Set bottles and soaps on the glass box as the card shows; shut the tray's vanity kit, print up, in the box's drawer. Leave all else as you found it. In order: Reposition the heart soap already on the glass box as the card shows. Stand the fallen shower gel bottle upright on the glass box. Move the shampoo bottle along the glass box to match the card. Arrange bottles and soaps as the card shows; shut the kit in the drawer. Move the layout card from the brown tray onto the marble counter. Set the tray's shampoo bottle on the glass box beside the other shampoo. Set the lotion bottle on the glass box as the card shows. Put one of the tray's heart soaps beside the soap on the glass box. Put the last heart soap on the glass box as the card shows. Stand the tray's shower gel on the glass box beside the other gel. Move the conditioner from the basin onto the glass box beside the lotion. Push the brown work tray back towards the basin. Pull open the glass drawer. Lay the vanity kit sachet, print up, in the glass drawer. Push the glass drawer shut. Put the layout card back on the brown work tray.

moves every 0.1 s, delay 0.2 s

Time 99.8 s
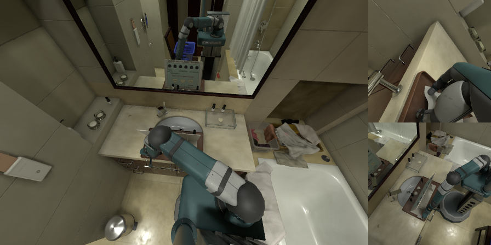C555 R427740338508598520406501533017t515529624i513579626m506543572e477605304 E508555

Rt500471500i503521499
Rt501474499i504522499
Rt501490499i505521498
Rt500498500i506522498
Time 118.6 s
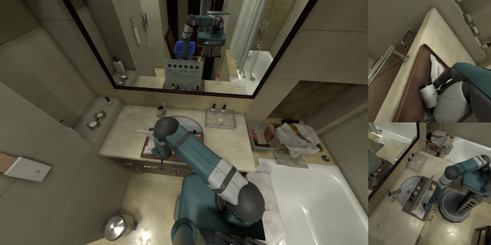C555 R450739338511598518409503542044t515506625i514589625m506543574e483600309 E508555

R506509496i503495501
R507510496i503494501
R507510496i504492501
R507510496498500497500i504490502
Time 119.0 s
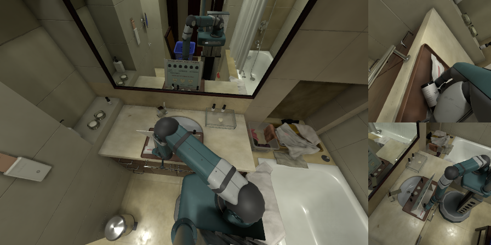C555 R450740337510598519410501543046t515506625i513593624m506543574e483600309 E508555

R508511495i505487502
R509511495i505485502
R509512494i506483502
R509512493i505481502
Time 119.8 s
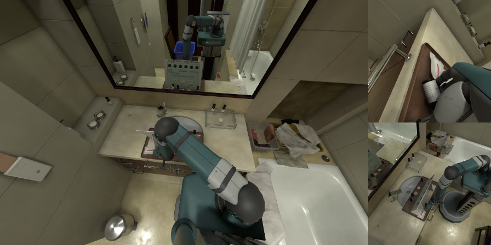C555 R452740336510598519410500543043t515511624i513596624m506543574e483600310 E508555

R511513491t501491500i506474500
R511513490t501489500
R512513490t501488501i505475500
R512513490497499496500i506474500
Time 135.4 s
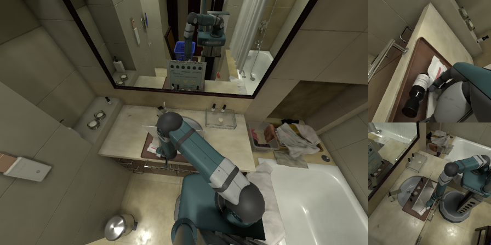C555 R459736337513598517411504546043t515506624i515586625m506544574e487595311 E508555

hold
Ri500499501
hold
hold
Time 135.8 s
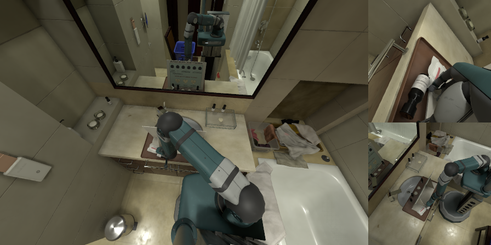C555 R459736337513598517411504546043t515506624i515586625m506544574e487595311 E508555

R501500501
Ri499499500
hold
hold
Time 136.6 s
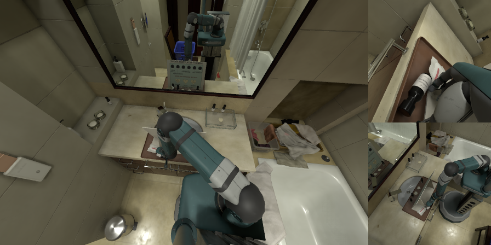C555 R459736337513598517412504546044t515506624i515587626m506544574e487595311 E508555

hold
hold
hold
Ri500498500
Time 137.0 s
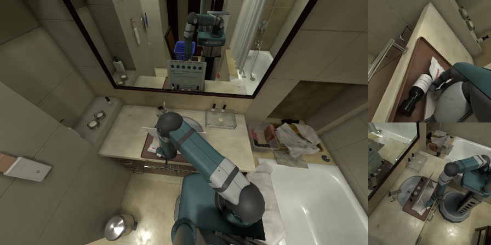C555 R459736337513598517412504546044t515506624i515587625m506544574e487595311 E508555

hold
hold
Ri499498501
hold
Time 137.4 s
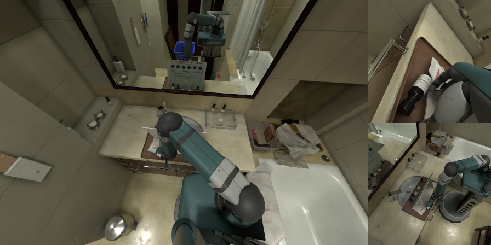C555 R459736337513598517412504546044t515506624i515587625m506544574e487595311 E508555

hold
hold
Ri500499500
hold
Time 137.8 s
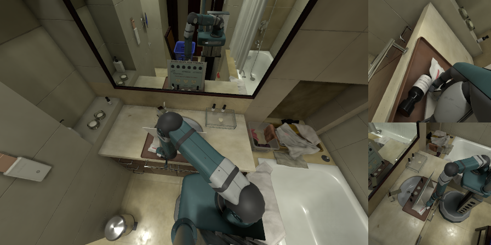C555 R459736337513598517412504546043t515506624i515586626m506544574e487595311 E508555

hold
Ri500500499
hold
Ri500501499
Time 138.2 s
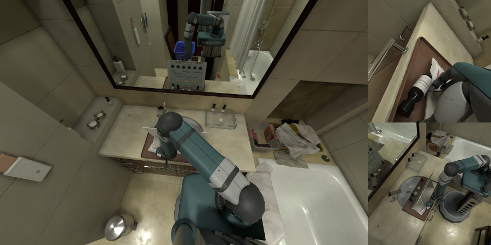C555 R459736337513598517412504546043t515506624i515585626m506544574e487595311 E508555

Ri499501500
Ri499501500
hold
Ri500501500
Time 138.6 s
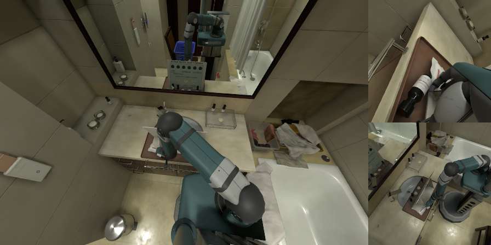C555 R459736337513598517412504546043t515506624i515586625m506544574e487595311 E508555

Ri500501500
hold
hold
hold
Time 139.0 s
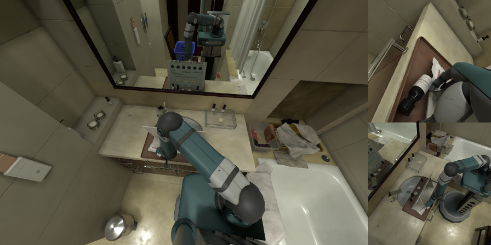C555 R459736337513598517412504546044t515506624i515587625m506544574e487595311 E508555

hold
hold
hold
hold
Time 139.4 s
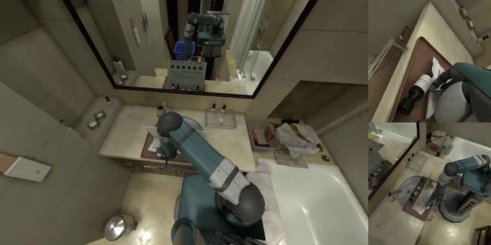C555 R459736337513598517412504547044t515506624i515587625m506544574e487595311 E508555

hold
hold
hold
hold
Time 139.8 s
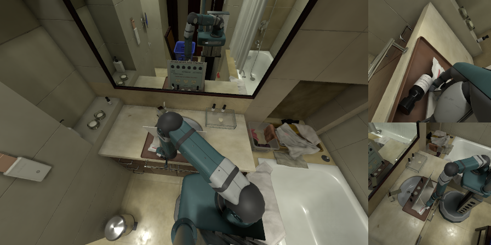C555 R459736337513598517412504547044t515506624i515587625m506544574e487595311 E508555

hold
hold
hold
hold
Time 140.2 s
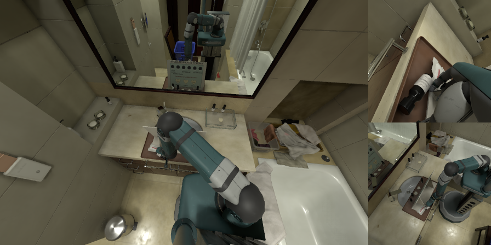C555 R459736337513598517412504547044t515506624i515587625m506544574e487595311 E508555

hold
Ri500501501
hold
hold
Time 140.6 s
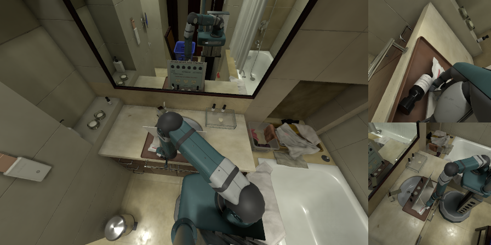C555 R459736337513598517412504547044t515506624i515587625m506544574e487595311 E508555

hold
Ri500500499
hold
hold
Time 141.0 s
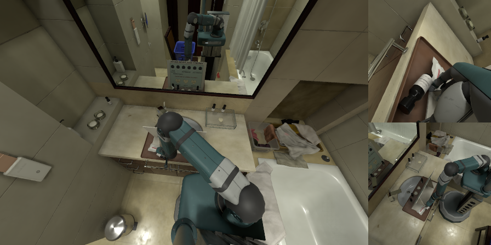C555 R459736337513598517412504547044t515506624i515587626m506544574e487595311 E508555

Ri499500500
R501500500
R502502499500501501500
R504504499
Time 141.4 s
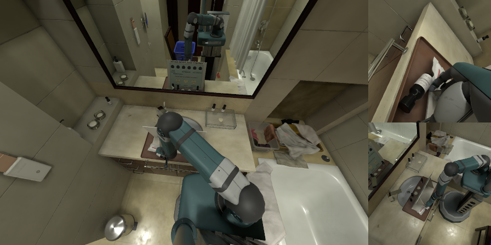C555 R459736337513598517412504547044t515506624i515587625m506544574e487595311 E508555

R505504500
R505503500
R505502499500501500500i500498500
R506501499
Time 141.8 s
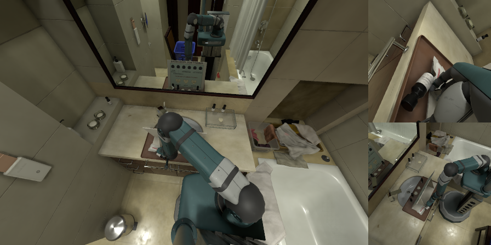C555 R460737337513598517412503547044t515506624i515589625m506544574e487596312 E508555

R507501500i501497500
R507500500i501496500
R507500500500501500500
R506500500i500496500
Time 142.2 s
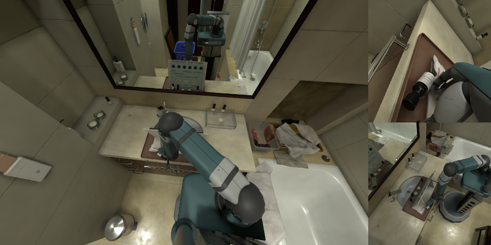C555 R462738337513598517413503548045t515506624i515589625m506544574e488596313 E508555

R507500500500501500500
R507500500500501500500i499494500
R507500500500501500500i499493500
R508500500500501500500i499491500
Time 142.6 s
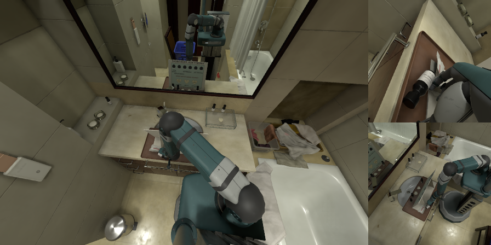C555 R465738337513598517413503549046t515506624i516591625m506544574e488596313 E508555

R509500500
R509500499500502500500i498489501
R509499500i498488501
R507500500i498486501
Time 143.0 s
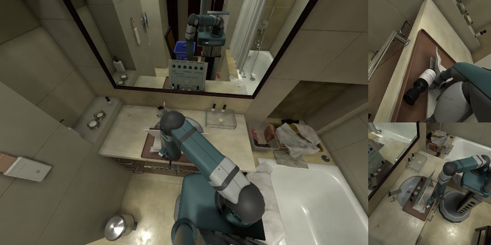C555 R467738336513598517413503550046t515506624i516592625m506544574e489596314 E508555

R505500501i499485500
hold
Ri499486499
hold
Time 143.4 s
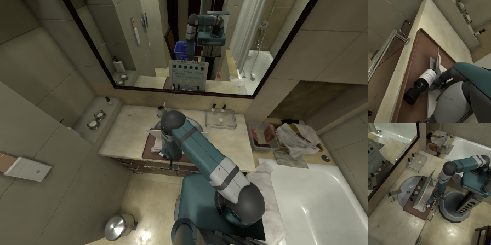C555 R468738336513598517414503551045t515506624i515589626m506544574e489596314 E508555

Ri499487499
hold
hold
hold
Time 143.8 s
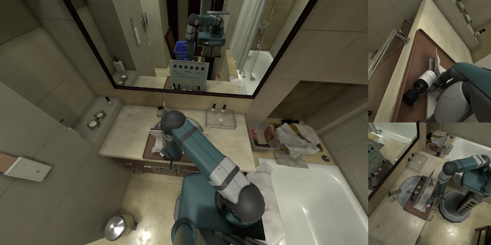C555 R468738336513598517414503551043t515506624i514585625m506544574e489596314 E508555

Ri500491500
Ri500492500
Ri500493500
hold
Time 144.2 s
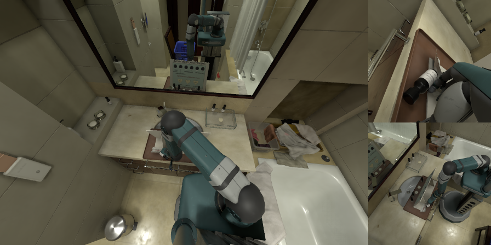C555 R468738336513598517414503551042t515506624i514584625m506544574e489596314 E508555

Ri500494500
Ri500495500
hold
R499499501499501500500i500495500
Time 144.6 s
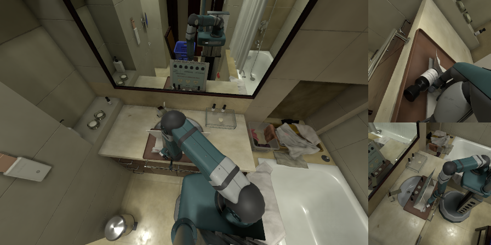C555 R468738336514598516414503551042t515507624i515584626m506544574e489596314 E508555

R495498501498501499500
R492498502497500499500i500496500
R491497502497500498500i500499500
R490497502497500498500i500502500
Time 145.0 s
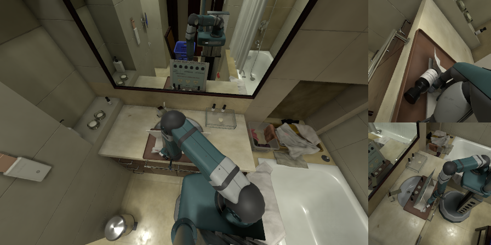C555 R467738336514598514414505551041t515507624i515581626m506544574e489596314 E508555

R489498502497500499500i500503499
R489498502497500499500i500504499
R490498501497500499500
R490498501497500499500i499503500
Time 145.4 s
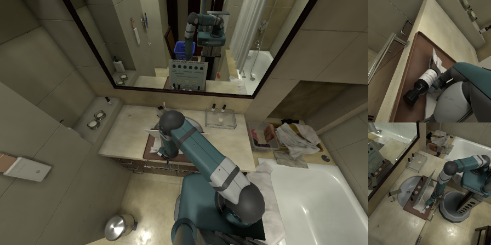C555 R462737337517598510415510551041t515507625i515583626m506544574e488594312 E508555

R491498501497500498500
R493498501498500499500i499502500
hold
Ri500501500
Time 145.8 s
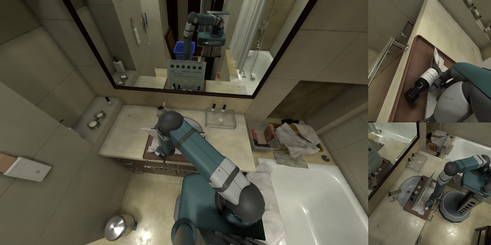C555 R459736337519598506415514551043t515507624i515587625m506544574e487594311 E508555

hold
hold
hold
hold
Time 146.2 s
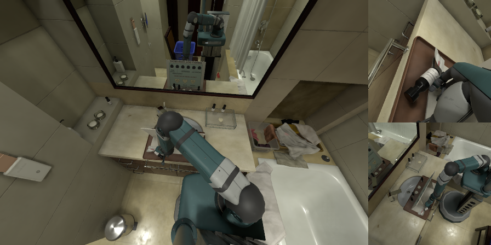C555 R458736337519598505415514551044t515506624i515588625m506544574e487594311 E508555

Ri501499500
hold
hold
hold
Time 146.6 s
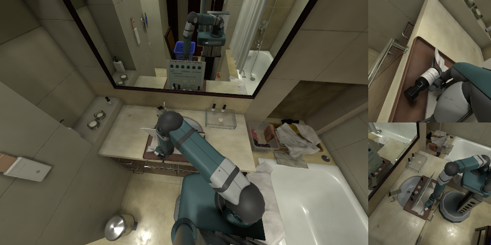C555 R458736337519598505415514551044t515506624i515587625m506544574e487594311 E508555

hold
Ri499499500
hold
hold
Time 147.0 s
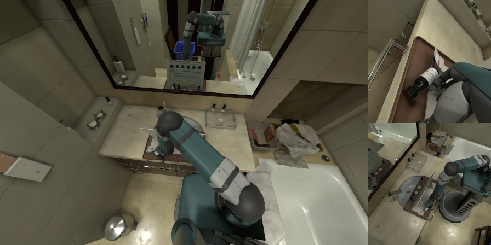C555 R458736337519598505415514551044t515506624i516587625m506544574e487594311 E508555

hold
hold
hold
hold
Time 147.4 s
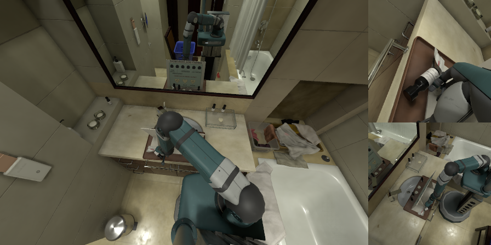C555 R458736337519598505415514551044t515506624i515587625m506544574e487594311 E508555

Ri499498500
hold
hold
hold
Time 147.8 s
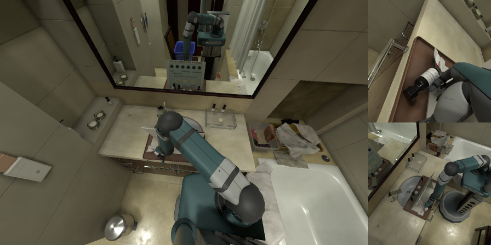C555 R458736337519598505415514551044t515506624i515587626m506544574e487594311 E508555

Ri500499499
hold
hold
hold
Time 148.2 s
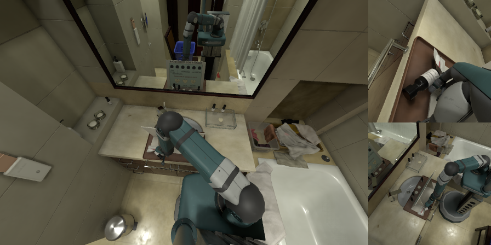C555 R458736337519598505415514551043t515506624i515586625m506544574e487594311 E508555

hold
hold
Ri500500501
Ri500501501
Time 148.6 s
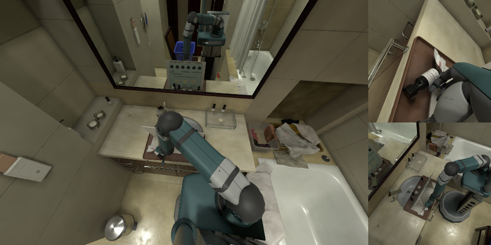C555 R458736337519598505415514551043t515506624i515586625m506544574e487594311 E508555

hold
hold
hold
hold
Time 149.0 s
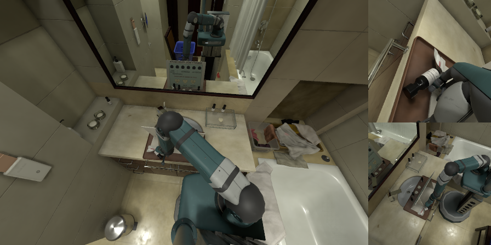C555 R458736337519598505415514551043t515506624i515587626m506544574e487594311 E508555

hold
hold
hold
hold
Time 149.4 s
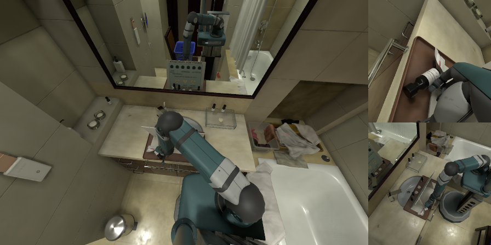C555 R458736337519598505415514551044t515506624i515587626m506544574e487594311 E508555

hold
Ri500500499
hold
hold
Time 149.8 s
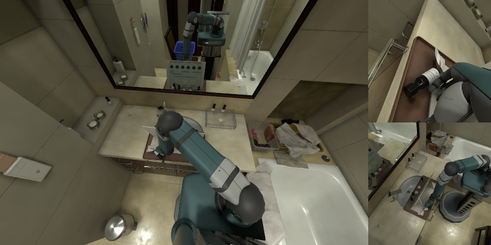C555 R458736337519598505415514551044t515506624i515587626m506544574e487594311 E508555

hold
hold
hold
hold
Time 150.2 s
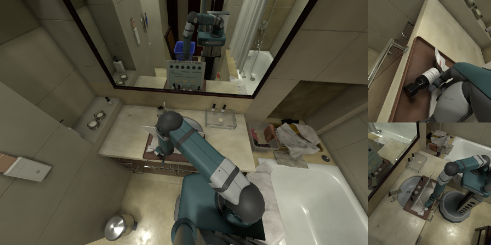C555 R458736337519598505415514551044t515506624i515587625m506544574e487594311 E508555

Ri500500501
hold
hold
hold
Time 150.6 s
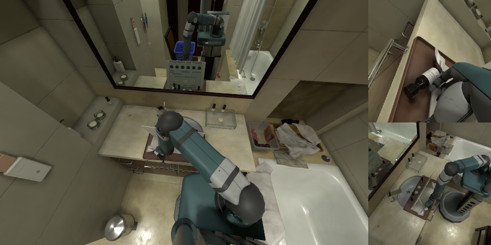C555 R458736337519598505415514551044t515506624i515587625m506544574e487594311 E508555

hold
hold
hold
Ri499499499
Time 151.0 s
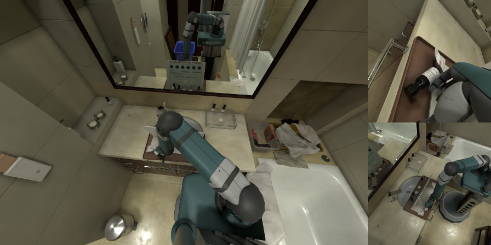C555 R458736337519598505415514551044t515506624i516587626m506544574e487594311 E508555

hold
hold
Ri499499500
hold
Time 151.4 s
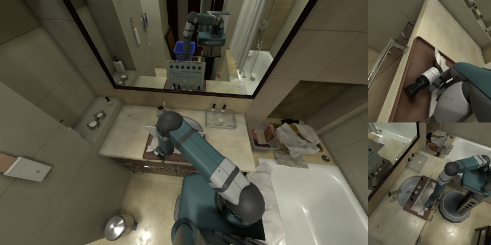C555 R458736337519598505415514551044t515506624i515587625m506544574e487594311 E508555

hold
hold
hold
Ri500499500
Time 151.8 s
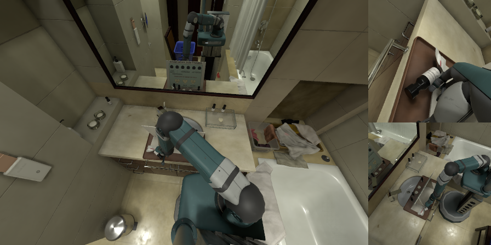C555 R458736337519598505415514551044t515506624i515587625m506544574e487594311 E508555

hold
hold
hold
hold
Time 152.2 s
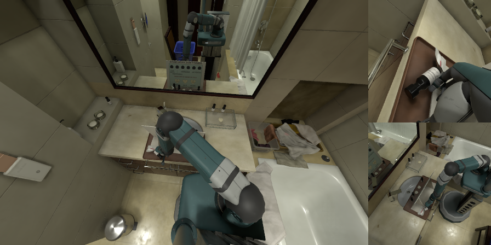C555 R458736337519598505415514551044t515506624i515587625m506544574e487594311 E508555

hold
hold
R501500501499502501500t500501500i500496500
R500500501498504502500t500504500
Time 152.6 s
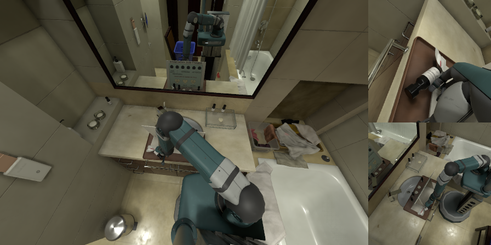C555 R458736337519598505415514551044t515506624i515587625m506544574e487594311 E508555

R500500501497507503500
R500499501496509503500t500504500i500495500
R499499501496511504500t501514499i501484499m500500498
R499499501496511505500t501525497i502473496m500500497
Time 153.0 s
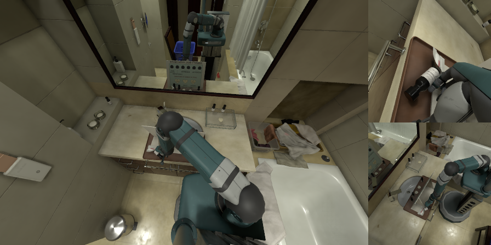C555 R458736337516599500420513558039t516510624i516585625m506544574e487594311 E508555

R499500500495512504500t499498500i499503500m500500501
R499500500495512504500
R499500500495512505500t499485501m500500502
R499500500495512505500
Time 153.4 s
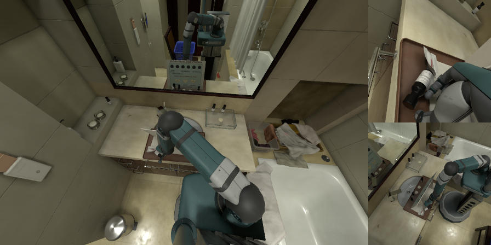C555 R456736337508599490431513571032t515514624i515580625m506544574e487594312 E508555

R499500500495512504500
R498500500495512504500
R498500500495512505500
R499500500496512505500
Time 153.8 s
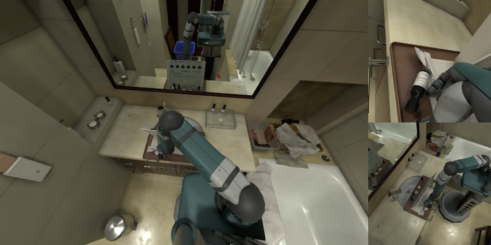C555 R455736337500598483442514581037t515511624i515582625m506544574e488594312 E508555

R499500500496511504500
R499500500496510504500
R499500501497508503500
R500500500498505502500
